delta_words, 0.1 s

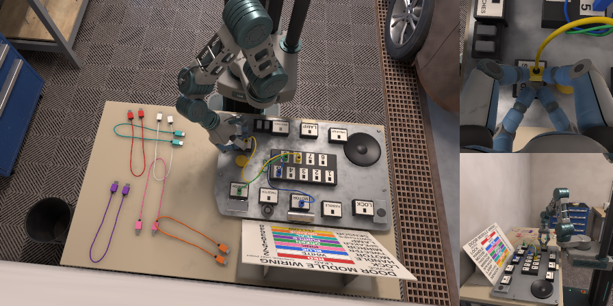R 44 1004 451, 55 83 -3, -62 39 -68, 19, tips 0 -24 156, 23 0 156, 0 14 153, -15 0 153. Base. Camera 1074, 1 93 38, 100 -1 0

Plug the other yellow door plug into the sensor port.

R left 3 up 1 cw 1 tipleft 7 close 18t500510496i485498493m500494497r506500497 B500500500
